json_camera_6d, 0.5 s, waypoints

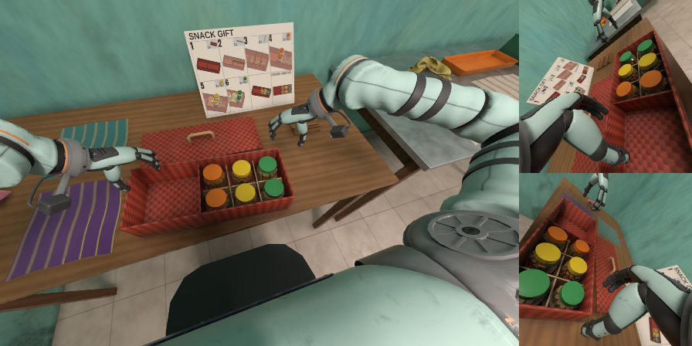R 74 -93 474, -4 51 86, -95 -30 14, 63, tips 13 2 104, 18 77 105, 3 77 105. L -275 8 403, -4 51 86, -63 66 -42, 62, tips 13 -2 105, 18 -76 106, 3 -76 105. Base. Head -17 52. Camera 543, 4 -51 -86
{"right": {"position": [0.074, -0.093, 0.474], "rotation": [-0.325, 0.805, -0.497, -0.945, -0.296, 0.138], "gripper": 0.063, "thumb": [0.013, 0.002, 0.104], "index": [0.018, 0.077, 0.105], "middle": [0.003, 0.077, 0.105]}, "left": {"position": [-0.275, 0.008, 0.403], "rotation": [0.779, 0.556, -0.291, -0.626, 0.657, -0.419], "gripper": 0.062, "thumb": [0.013, -0.002, 0.105], "index": [0.018, -0.076, 0.106], "middle": [0.003, -0.076, 0.105]}, "base": [0.000, 0.000, 0.000], "head": [-0.300, 0.902]}

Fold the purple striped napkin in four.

{"right": {"position": [0.073, -0.092, 0.473], "rotation": [-0.325, 0.805, -0.497, -0.945, -0.296, 0.138], "gripper": 0.063, "thumb": [0.013, 0.001, 0.104], "index": [0.018, 0.077, 0.105], "middle": [0.004, 0.077, 0.105]}, "left": {"position": [-0.277, 0.009, 0.403], "rotation": [0.779, 0.555, -0.291, -0.626, 0.658, -0.419], "gripper": 0.062, "thumb": [0.013, -0.002, 0.105], "index": [0.018, -0.076, 0.106], "middle": [0.003, -0.077, 0.105]}, "base": [0.007, 0.115, -0.004], "head": [-0.299, 0.902]}
